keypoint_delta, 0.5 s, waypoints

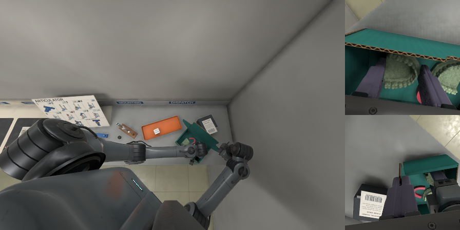R 302 767 45, -7 100 7, -68 0 -73, 2. L 165 917 49, 0 100 0, -73 0 68, 54. Base. Camera 952, 0 94 35, 100 0 0

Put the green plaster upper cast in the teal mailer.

R500500500503499503497499497 L499519500493501509511500493 B500500500
